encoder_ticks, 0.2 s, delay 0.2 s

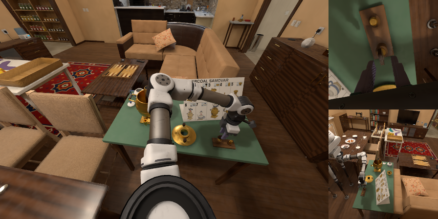R joints -12 103 103 106 80 74 5, 623 -305 105, -1 1 -100, -100 9 1, 30. Torso joints 566. Base. Camera 251 5 660, 70 4 -71, 6 -100 0
1907,3222,3221,3248,2959,2895,2106,30,566,0,0,2048

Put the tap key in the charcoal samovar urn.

1918,3196,3251,3236,2988,2873,2105,30,566,0,0,2048
